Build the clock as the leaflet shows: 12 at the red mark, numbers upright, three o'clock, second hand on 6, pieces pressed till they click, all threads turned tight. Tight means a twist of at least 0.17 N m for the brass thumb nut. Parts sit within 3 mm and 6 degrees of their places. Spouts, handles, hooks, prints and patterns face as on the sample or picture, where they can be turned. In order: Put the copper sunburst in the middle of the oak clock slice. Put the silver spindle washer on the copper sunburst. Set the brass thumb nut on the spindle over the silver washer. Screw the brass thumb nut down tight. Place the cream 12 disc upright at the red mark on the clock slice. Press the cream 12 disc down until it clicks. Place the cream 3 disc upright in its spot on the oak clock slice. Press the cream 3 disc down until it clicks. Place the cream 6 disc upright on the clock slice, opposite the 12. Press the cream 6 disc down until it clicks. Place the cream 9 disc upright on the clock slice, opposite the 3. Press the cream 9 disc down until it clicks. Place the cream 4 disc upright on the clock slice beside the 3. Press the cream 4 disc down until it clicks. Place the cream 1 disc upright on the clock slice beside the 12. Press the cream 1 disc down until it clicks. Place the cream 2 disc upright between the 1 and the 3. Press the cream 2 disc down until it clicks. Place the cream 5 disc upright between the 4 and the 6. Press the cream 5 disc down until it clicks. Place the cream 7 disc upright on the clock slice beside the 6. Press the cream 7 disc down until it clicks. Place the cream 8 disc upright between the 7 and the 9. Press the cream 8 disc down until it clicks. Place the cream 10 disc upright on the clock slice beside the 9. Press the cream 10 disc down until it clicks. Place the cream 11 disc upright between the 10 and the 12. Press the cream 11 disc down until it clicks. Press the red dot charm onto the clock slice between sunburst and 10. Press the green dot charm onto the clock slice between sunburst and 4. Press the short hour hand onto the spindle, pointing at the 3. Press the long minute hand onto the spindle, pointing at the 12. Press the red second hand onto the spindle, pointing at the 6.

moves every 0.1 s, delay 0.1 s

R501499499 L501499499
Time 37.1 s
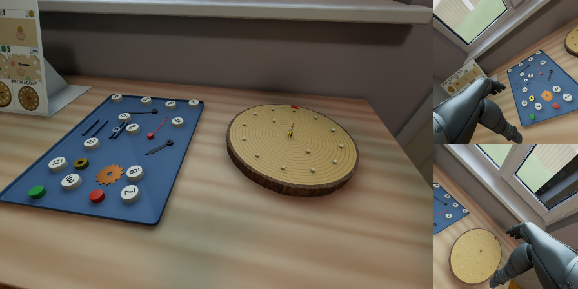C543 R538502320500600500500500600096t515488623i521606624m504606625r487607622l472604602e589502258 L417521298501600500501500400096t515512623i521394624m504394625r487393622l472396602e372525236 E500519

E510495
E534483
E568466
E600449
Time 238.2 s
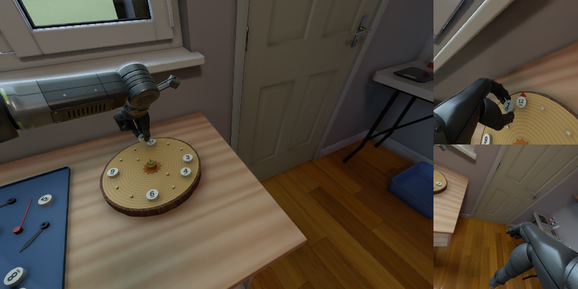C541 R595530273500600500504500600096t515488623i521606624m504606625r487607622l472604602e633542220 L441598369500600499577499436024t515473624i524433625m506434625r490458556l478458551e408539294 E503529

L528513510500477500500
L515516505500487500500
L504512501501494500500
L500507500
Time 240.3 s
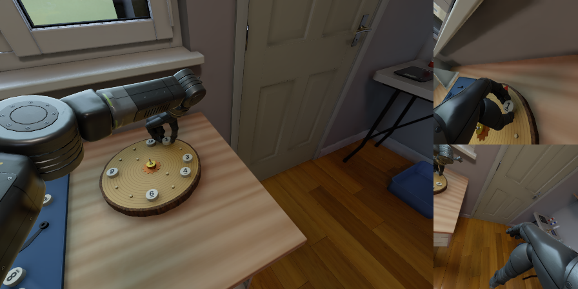C541 R594530273500600500504500600096t515488623i521606624m504606625r487607622l472604602e633542220 L454606374500600500596500472024t515473624i524433625m506434625r490458556l478458551e433548302 E503529

L499503499
hold
hold
hold
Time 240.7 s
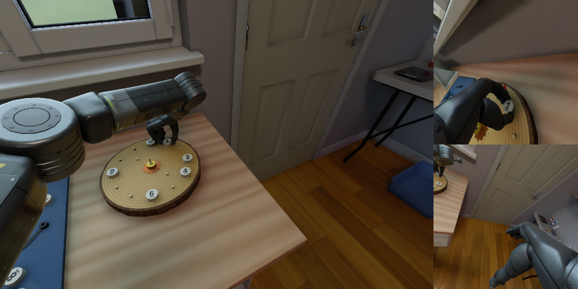C541 R594530273500600500504500600096t515488623i521606624m504606625r487607622l472604602e633542220 L454608374500600500596500472024t515473624i524433625m506434625r490458556l478458551e433549302 E503529

L499499499t500494499i500503499m500503499
L499498499t500501500i500501500m500501500
L499497499i500499500m500499500
L499496499t500501500i500498500m500498500
L499495499t500502500i500497500m500497500
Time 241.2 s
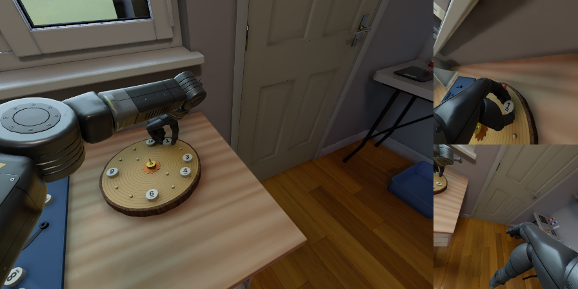C541 R594530273500600500504500600096t515488623i521606624m504606625r487607622l472604602e633542220 L454607374500600500596500472027t515474624i524432625m506433626r490458556l478458551e433548302 E503529

L499494499t500503500i500497500m500497500
L499492500m500497500
L499491500t500496500i500503500m500504500r500502510l501503508
L500493500t500490500i500509500m500508500
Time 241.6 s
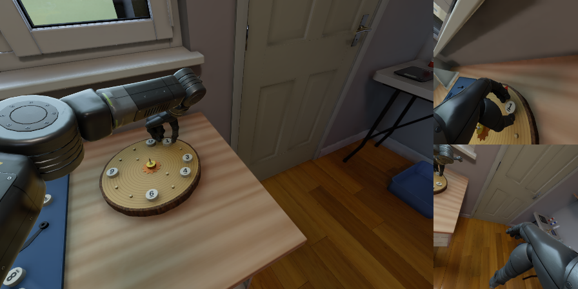C541 R594530273500600500504500600096t515488623i521606624m504606625r487607622l472604602e633542220 L454605374500600500596500472032t515477624i524429625m506430626r490458556l478458551e433548302 E503529

L499495499t500498500i500502500m500501500
L499497499t500494499i499503500m500503499r500499501
L499497499t500497500i500504500m500505500r500500501
L499499499m500505500
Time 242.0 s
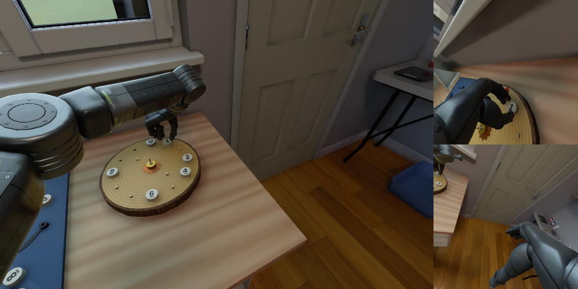C541 R594530273500600500504500600096t515488623i521606624m504606625r487607622l472604602e633542220 L454603374500600500596500472020t515470624i523435625m506435625r490460565l479461559e433547302 E503529

Lt500497500i500505500m500505500r500500501
L499501499i500502499m500502499
Lt500493498i499504499m500504498r500499498l500499499
L499502499t499500500i500501500m500501500r499500500l500500501
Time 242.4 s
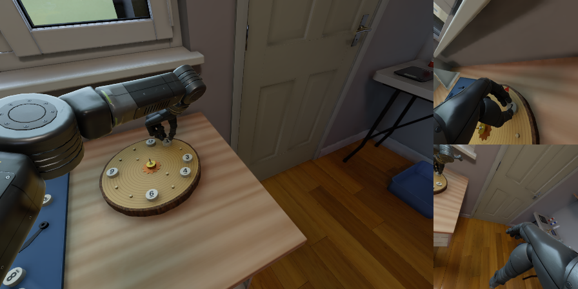C541 R594530273500600500504500600096t515488623i521606624m504606625r487607622l472604602e633542220 L454604374500600500596500472011t515466624i524440625m506441625r490460566l479461559e433547302 E503529

L499502499t500497499i500502500m500502500r500500499l500500499
L499504499t501494498i500504499m500503499r500500497l500500498
L499505499t500501501i500499501m500499501r500500501l500500501
L499506499i500498501m500498501
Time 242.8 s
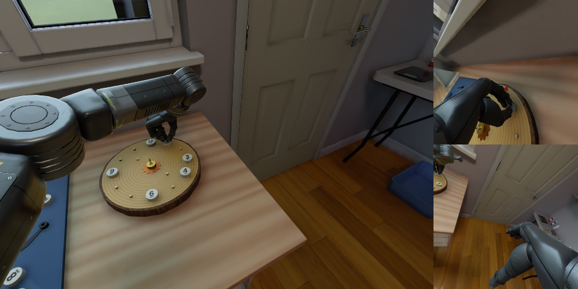C541 R594530273500600500504500600096t515488623i521606624m504606625r487607622l472604602e633542220 L454605374500600500596500472002t516461622i523444624m506444624r490460564l479461558e433548302 E503529

L499507499t499505502r500500502l500500502
L499510499t499505502i501496501m500498501
L499512499t499506502i501495501m500497501
Lt499507502
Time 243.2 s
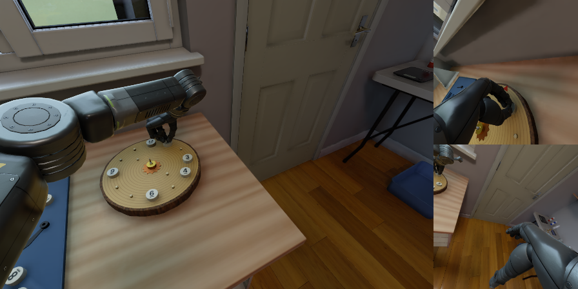C541 R594530274500600501504499600096t515488623i521606624m504606625r487607622l472604602e633542221 L454606375500600501596500472003t515461623i523444625m506442625r490460566l478461560e433549303 E503529

Lt499508502i501494501
Lt499509502m500497501
Lt499510502
Lt499511502i501495501
L499509499t499512503i501495502m500496502
L499502499t499513503i501494502e503497500
L499498499t499520502i501487502m500489502
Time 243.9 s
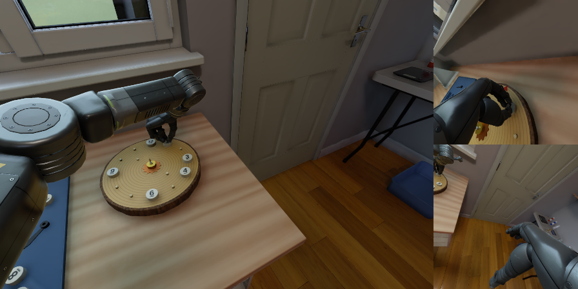C541 R594530273500600501504499600096t515488623i521606624m504606625r487607622l472604602e633542221 L454606375500600501596500472005t515462623i523442624m506442624r490460566l478461560e433549303 E503529

L500495499t499527501i501480501m500482501
L500494499t500514499i500488499m500479500
L500493498t501501499i499496499m500489499
Lt501494499i499502499m500501499
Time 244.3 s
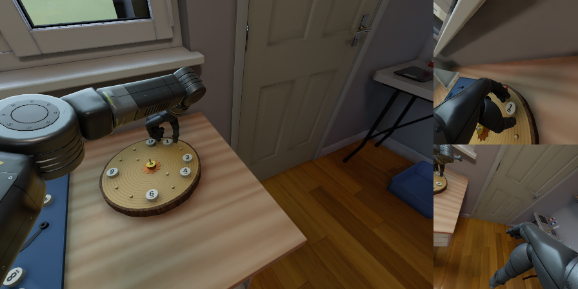C541 R594530273500600500504500600096t515488623i521606624m504606625r487607622l472604602e633542220 L454605374500600500596500472046t514486625i525424626m506425626r490460566l478461560e434547302 E503529

L499497499
L499498500m500505500
Li500501500
hold
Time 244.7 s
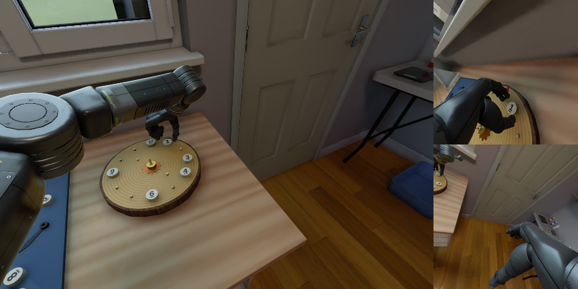C541 R594530273500600501504499600096t515488623i521606624m504606625r487607622l472604602e633542220 L454604375500600500596500472039t515480624i524426625m506426625r490460566l478461560e434547302 E503529

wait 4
L499498499500500499500
L499495499500501499500
L497488498500504500500
L495481498500508500500
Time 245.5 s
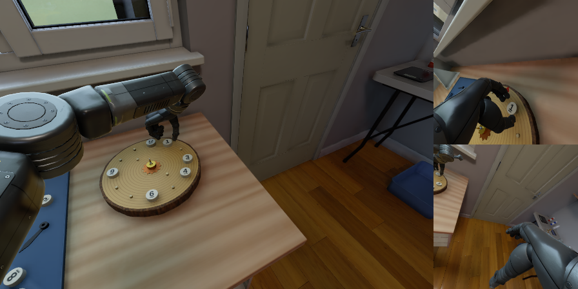C541 R594530273500600500504500600096t515488623i521606624m504606625r487607622l472604602e633542220 L454603374501600500596499471038t515480624i524427625m506427625r490460566l478461560e433545302 E503529

L492478497500516500500
L489478497500525500500
L486482496500532500500e458484487
L484485495500536499500e454487484
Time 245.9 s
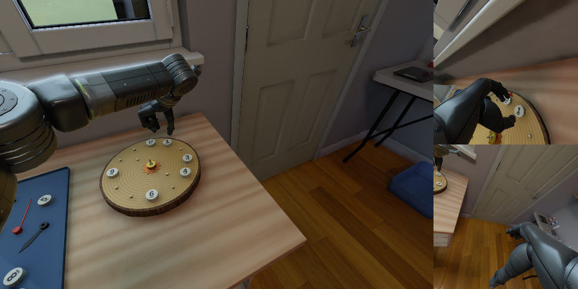C541 R594530273500600500504500600096t515488623i521606624m504606625r487607622l472604602e633542220 L451594374500600500584500446038t515480624i524427625m506427625r490460566l478461560e419539298 E503529

L484489495500537499500e453494481
L484492495500537500500e456498480
L486494496500535500500
L487496496500531500500
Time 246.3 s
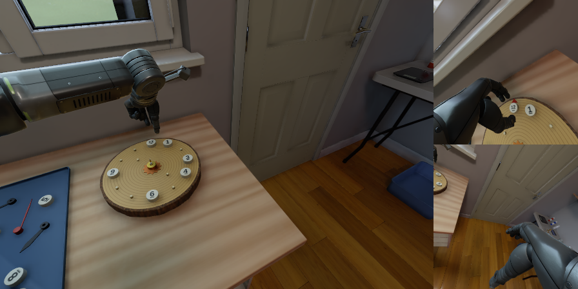C541 R594530273500600501504499600096t515488623i521606624m504606625r487607622l472604602e633542220 L446591372500600500552500414038t515480624i524427625m506427625r490460566l478461560e405537292 E503529

L490497497500524499500
L492499497500517499500
L495499498500510500500
L498499499500505500500
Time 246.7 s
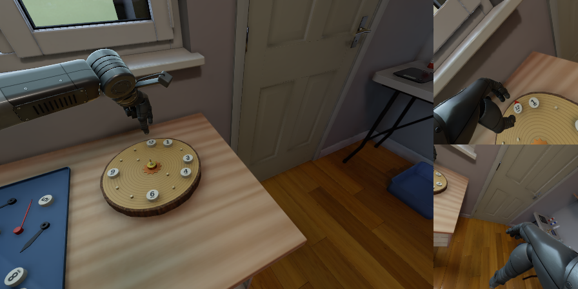C541 R595530274500600500504500600096t515488623i521606624m504606625r487607622l472604602e634542220 L442590371500600500517500401038t515480624i524427625m506427625r490460566l478461560e394540286 E503529

hold
hold
hold
B501498503
B502491514
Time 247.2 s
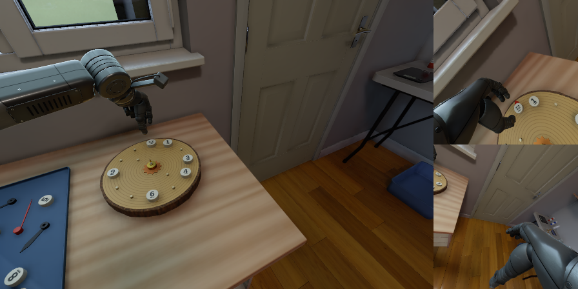C541 R595530273500600500504500600096t515488623i521606624m504606625r487607622l472604602e633542220 L441590371500600500514500401038t515480624i524427625m506427625r490460566l478461560e394540286 E503529

B505482529
L501499499 B508473544
B511466555
B512460564
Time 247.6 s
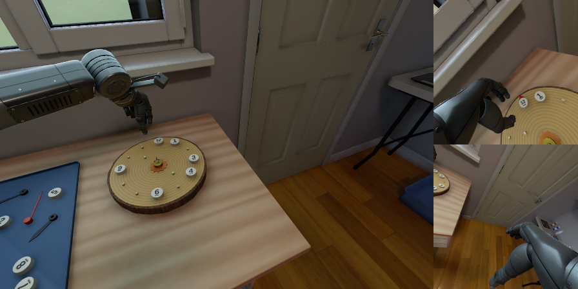C541 R595530274500600501504499600096t515488623i521606624m504606625r487607622l472604602e634542221 L442590372500600500514500401038t515480624i524427625m506427625r490460566l478461560e395540286 E503529

B514457571
B515455574
B515456572
B513459567
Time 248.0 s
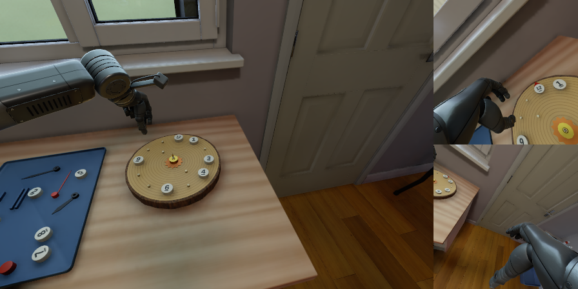C541 R595530274500600501504499600096t515488623i521606624m504606625r487607622l472604602e633542221 L441590371500600500514500401038t515480624i524427625m506427625r490460566l478461560e394540286 E503529

B511464560
B509470550
B507477538
B504486523
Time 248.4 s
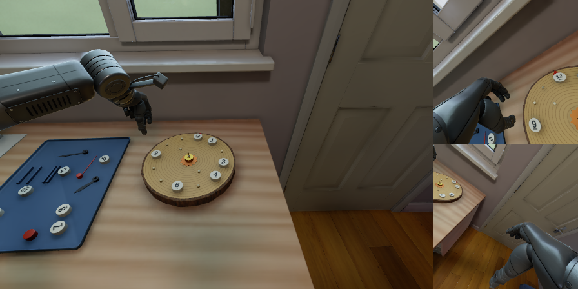C541 R594530274500600500504500600096t515488623i521606624m504606625r487607622l472604602e633542220 L441590371500600499514499401038t515480624i524427625m506427625r490460566l478461560e393540285 E503529

hold
hold
hold
hold
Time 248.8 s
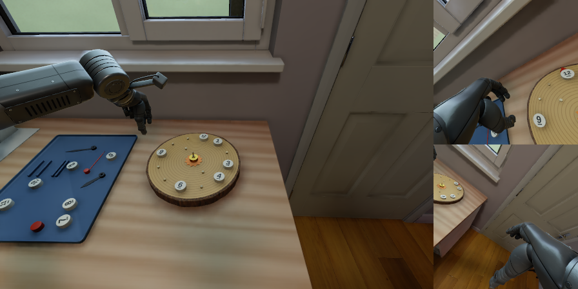C541 R594530273500600500504500600096t515488623i521606624m504606625r487607622l472604602e633542220 L441590371500600500514500401038t515480624i524427625m506427625r490460566l478461560e393540285 E503529

hold
hold
hold
L499499499
